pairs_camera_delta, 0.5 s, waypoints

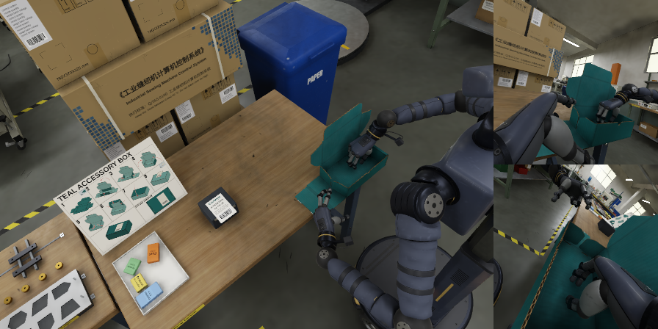R 470 -3 1474, 5 63 77, -88 39 -27, 25, tips 15 27 124, 24 67 125, 6 67 125, -10 40 66, -22 39 60. L 336 147 1293, 63 -39 68, 59 81 -8, 96, tips 15 12 123, 23 -105 125, 6 -106 125, -9 -40 66, -22 -39 60. Base. Camera 2047, -14 -60 -79

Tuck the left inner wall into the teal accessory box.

R: position x=+1 y=+7 z=+9 rotation rx=-0.4 ry=-0.1 rz=+0.1 grip=+2 thumb thumb_x=+0 thumb_y=-2 thumb_z=+2 index index_x=+0 index_y=+0 index_z=+0 middle middle_x=+0 middle_y=+0 middle_z=+0 ring ring_x=+0 ring_y=+0 ring_z=+0 little little_x=+1 little_y=+0 little_z=-1 | L: position x=+18 y=+38 z=+0 rotation rx=+7.3 ry=-18.8 rz=+6.8 thumb thumb_x=+0 thumb_y=+0 thumb_z=+1 index index_x=+0 index_y=+0 index_z=+0 middle middle_x=+0 middle_y=+0 middle_z=+0 ring ring_x=+0 ring_y=+0 ring_z=+0 little little_x=+0 little_y=+0 little_z=+0 | base forward=+0 left=+0 turn_left=+0.0
